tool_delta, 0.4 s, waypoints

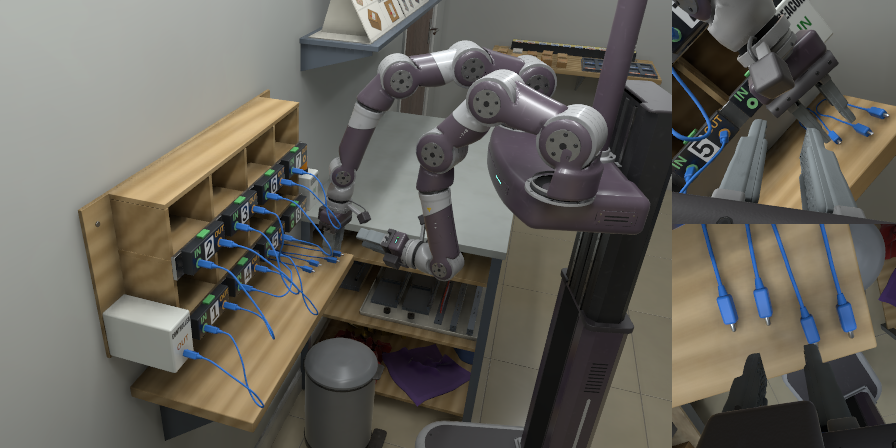R 15 842 1387, -9 100 -1, 48 5 87, 34. L 97 756 1297, -80 8 60, 40 81 43, 30. Base. Camera 902, 2 48 88, 100 -3 0

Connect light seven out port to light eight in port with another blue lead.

R497491502494491500500 L499502499500501501500
